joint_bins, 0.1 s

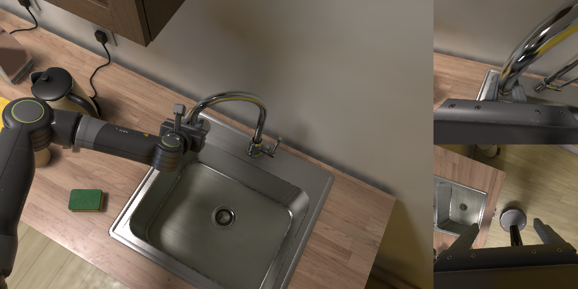R joints 120 -8 6 28 -116 34, 596 93 1481, 0 0 -100, 0 -100 0, 110. L joints -19 79 100 23 -72 97, 370 735 1132, 20 75 -62, 97 -26 0, 23. Torso joints 912. Camera 465 247 2039, -3 42 -91, 100 8 1

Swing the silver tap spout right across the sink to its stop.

129 128 126 128 129 127 255 135 121 135 124 115 125 0 128
